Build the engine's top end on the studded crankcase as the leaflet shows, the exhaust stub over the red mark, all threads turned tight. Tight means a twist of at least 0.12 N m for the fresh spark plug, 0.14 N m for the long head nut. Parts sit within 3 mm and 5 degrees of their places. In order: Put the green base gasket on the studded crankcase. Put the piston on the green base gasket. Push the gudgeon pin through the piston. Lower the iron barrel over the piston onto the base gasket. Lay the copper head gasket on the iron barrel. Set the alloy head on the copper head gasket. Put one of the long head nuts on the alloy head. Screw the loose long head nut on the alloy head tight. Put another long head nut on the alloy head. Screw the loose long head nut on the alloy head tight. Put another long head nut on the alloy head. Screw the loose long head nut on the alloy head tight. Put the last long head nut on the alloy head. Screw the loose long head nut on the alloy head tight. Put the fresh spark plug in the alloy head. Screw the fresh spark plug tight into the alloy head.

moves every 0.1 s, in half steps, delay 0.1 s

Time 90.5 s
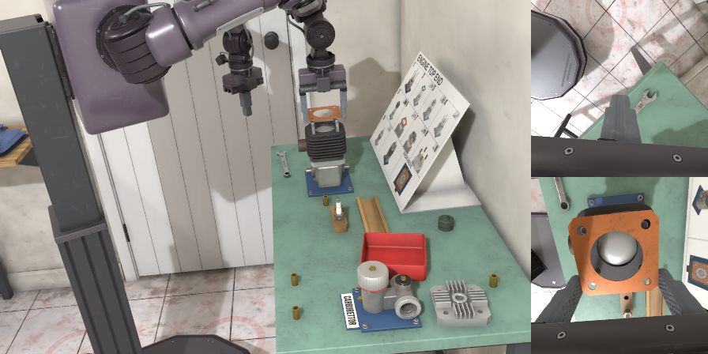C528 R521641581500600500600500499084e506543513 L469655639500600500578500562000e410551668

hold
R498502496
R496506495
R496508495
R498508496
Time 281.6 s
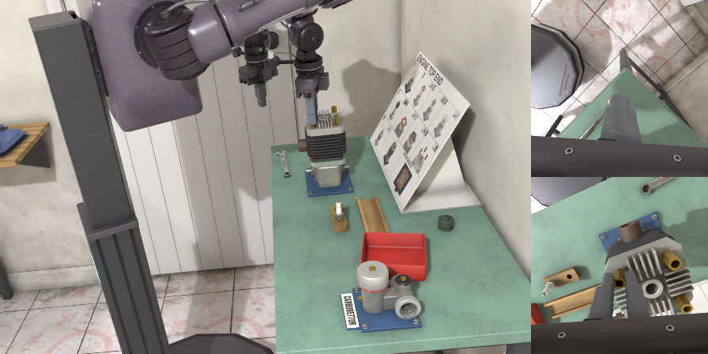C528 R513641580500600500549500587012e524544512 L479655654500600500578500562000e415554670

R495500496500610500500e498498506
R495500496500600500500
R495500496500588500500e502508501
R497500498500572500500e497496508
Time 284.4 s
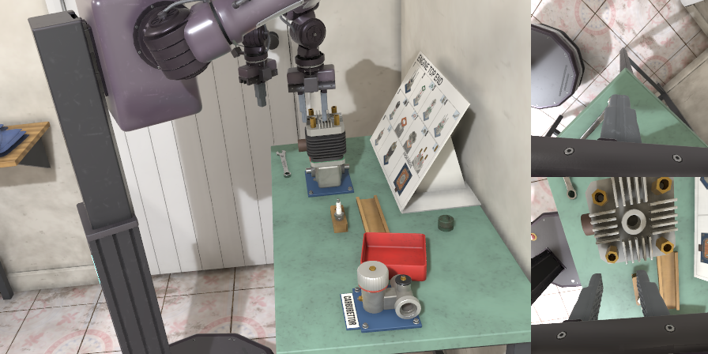C528 R515640569500600500600500497038e525540501 L479655654500600500578500562000e415554670

R516556400500454500500e511528424
R516560403500454500500
R514562409500454500500
R512562412500456500500e498534434
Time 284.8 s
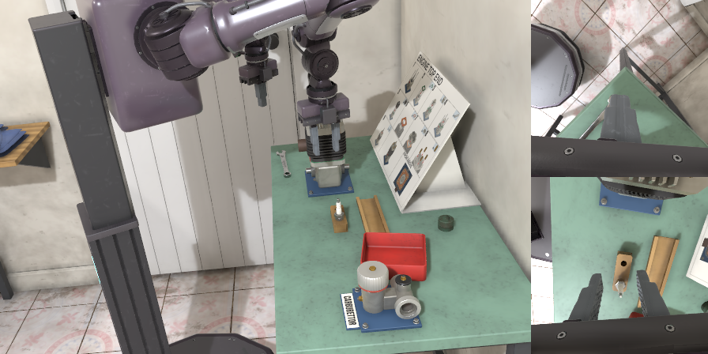C528 R519653548500600500595500532038e526545484 L480655654500600500578500562000e415554670

R512560422500462500500e497552436
R508558434500468500500e495562439
R508552451498478499500e495556459
R504546474500486497500e499542484
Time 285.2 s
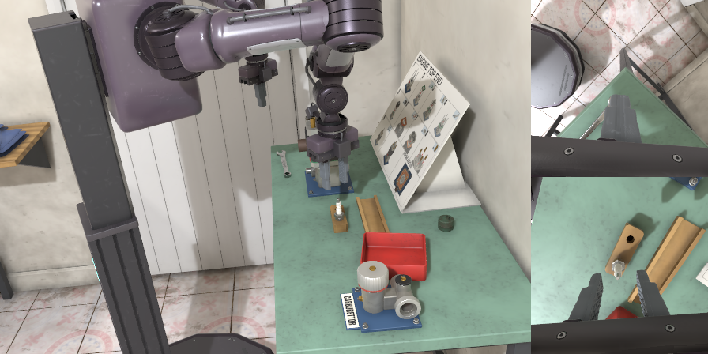C528 R521667533500600500584500554038e525557471 L480655654500600500578500562000e415554670

R501534488e501528498
R498516496500498500500e502516501
Re500506503
hold
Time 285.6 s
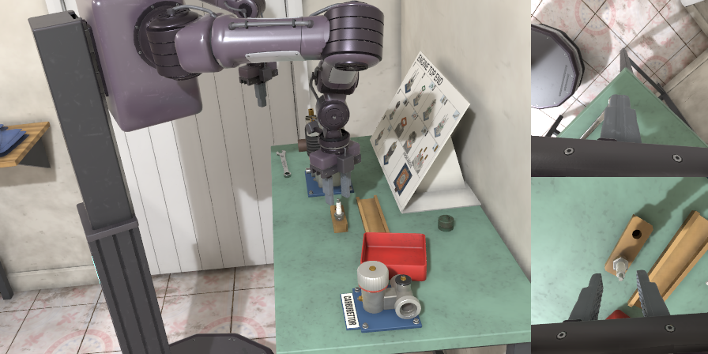C528 R522671532500600500583500556038e525561470 L480655654500600500578500562000e415554670

hold
hold
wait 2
R500500500
hold
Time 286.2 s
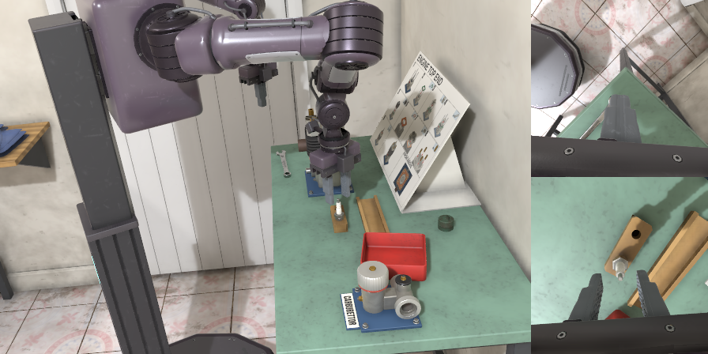C528 R522671532500600500583500556038e525561470 L480655654500600500578500562000e414555670

hold
hold
R497516500500506500500
R497532500500512500500
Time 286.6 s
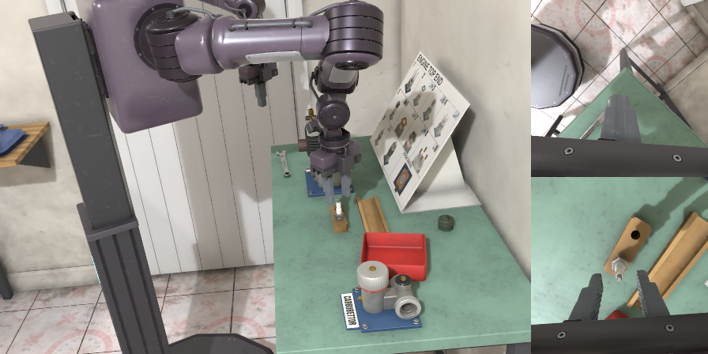C528 R522672533500600500584500555038e525562471 L479655654500600500578500562000e415555670

R498542499501510498500
R500544497501504498500
R497536498
R498526499
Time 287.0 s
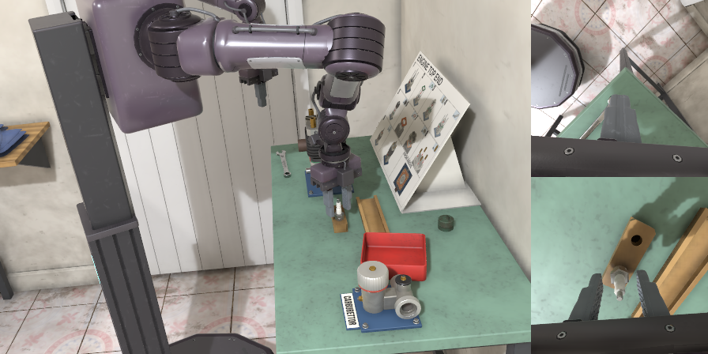C528 R521681533500600500586500551038e526567473 L480655654500600500578500562000e414555670

R498512499
hold
hold
R498500499
R498500499500500500462
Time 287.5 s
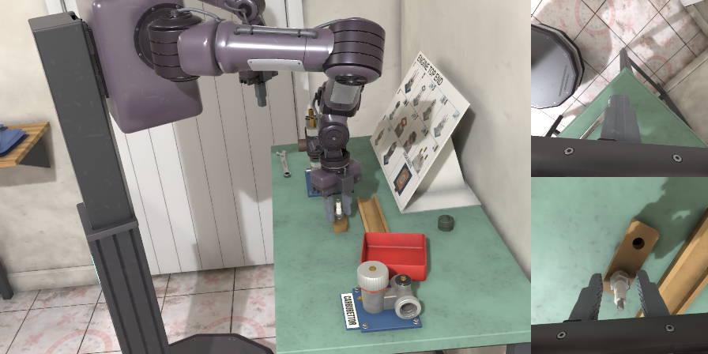C528 R521683533500600500586500551038e526568474 L479655654500600500578500562000e414555670

hold
hold
hold
hold
hold
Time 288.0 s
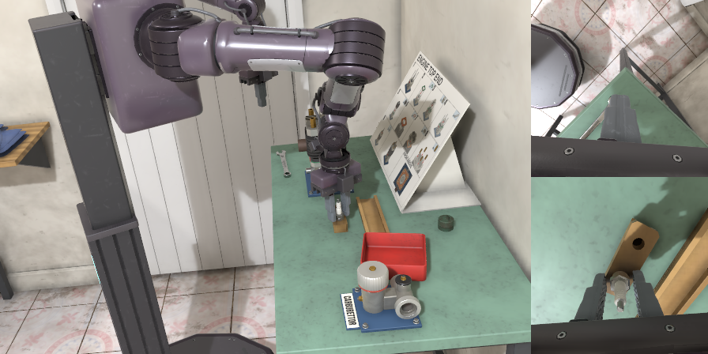C528 R521683533500600500586500551021e526568474 L480655654500600500578500562000e414555670

R500494497
R500476497500498500500
R498454499500490500500
R498444503500468500500
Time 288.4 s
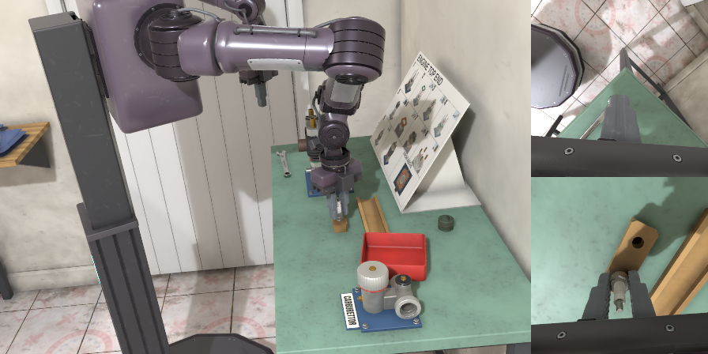C528 R521678533500600500584500553020e525565472 L480655654500600500578500562000e414555670

R498440506500446500500e499474492
R499438512500428500500
R499438519500418500500
R498440526500414500500
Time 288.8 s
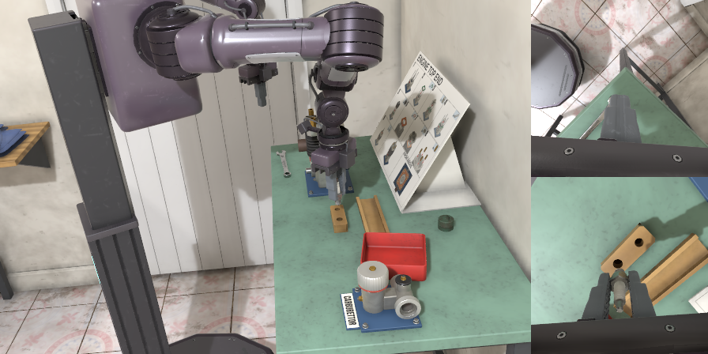C528 R521666535500600500554500584020e525558472 L480655654500600500578500562000e415554670

R499442529500414500500
R499446529500414500500e502458531
R498450530500414500500e501456536
R496454532500414500500
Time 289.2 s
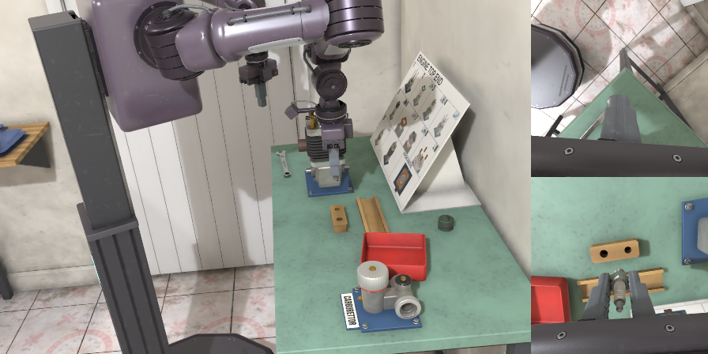C528 R521654542500600500491500600020e525549477 L480655654500600500578500562000e415554670

R497456535500414500500
R500458534500414500500
R499460536500414500500
R497462538500414500500e494462542
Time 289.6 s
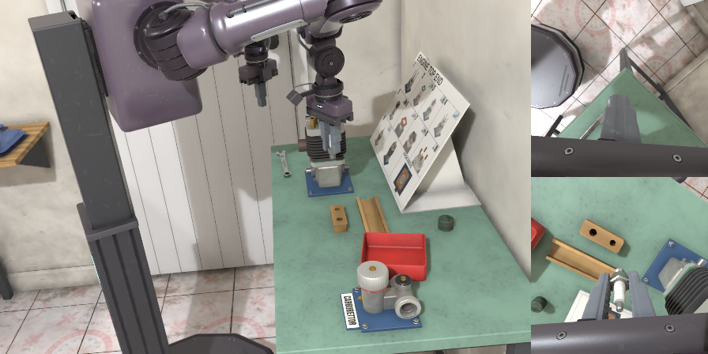C528 R521645550500600500432500573020e525542484 L480655654500600500578500562000e415554670

R499462539500414500500
R498464540500412500500
R498466540502412501500
R498466543502414501500
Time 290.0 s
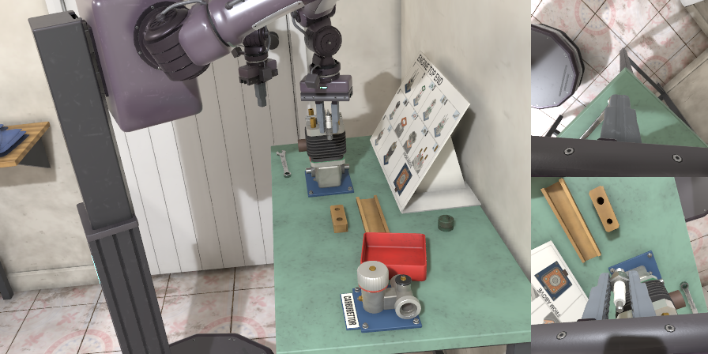C528 R521637559500600500401500515020e523534493 L479655654500600500578500562000e415554670

R499468546500414500500e485466548
R497470548500414500500e481466553
R497470548500414500500e480472552
R498474550500414500500e478476554
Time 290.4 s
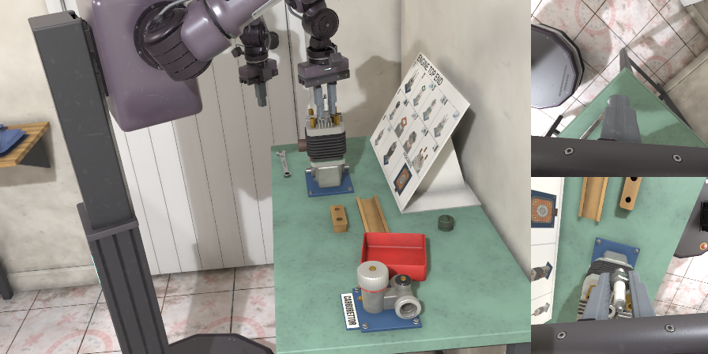C528 R521630570500600500412500452020e519527503 L480655654500600500578500562000e415554670

R499478556502414501500e475478558
R498490560502416501500
R499502559501420498500
R498520540501436498500
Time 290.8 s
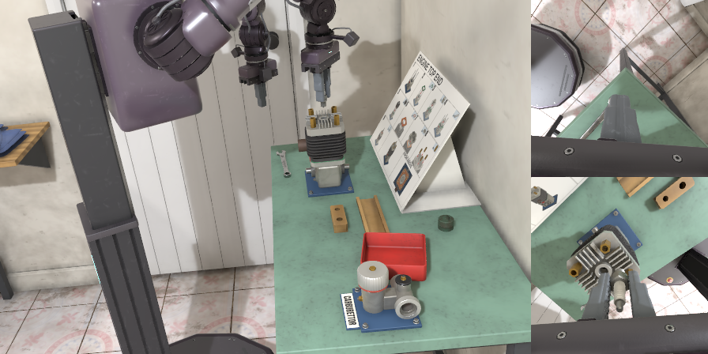C528 R520627583499600500459499409020e513523517 L479655654500600500578500562000e415554670

R497534520501454498500
R499538504502476501500
R500530497
R499518494
